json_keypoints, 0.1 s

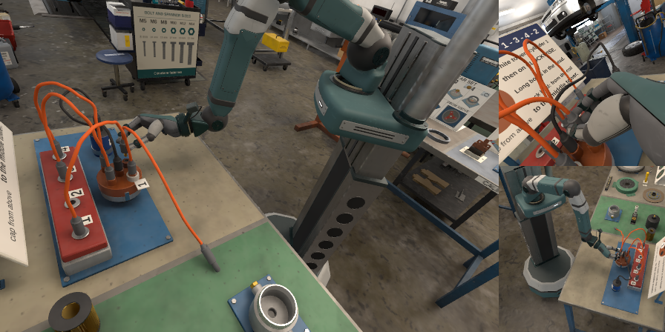R 631 300 978, 43 84 -33, 89 -45 0, 13, tips 15 32 124, 21 61 126, 4 60 125. Base. Camera 356 800 1403, -6 -77 -63, -97 -10 21
{"arm": {"points": [579.5, 198.8, 1017.1, 616.2, 307.4, 978.0, 645.8, 292.4, 978.1], "thumb": [14.9, 32.0, 124.3], "index": [21.1, 60.6, 125.8], "middle": [3.8, 59.7, 124.9]}, "base": [0.0, 0.0, 0.000]}

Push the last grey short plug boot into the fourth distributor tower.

{"arm": {"points": [579.8, 197.2, 1004.7, 622.5, 302.8, 965.6, 640.3, 293.8, 965.7], "thumb": [17.2, 48.3, 119.2], "index": [20.5, 50.6, 122.6], "middle": [4.2, 53.0, 122.0]}}
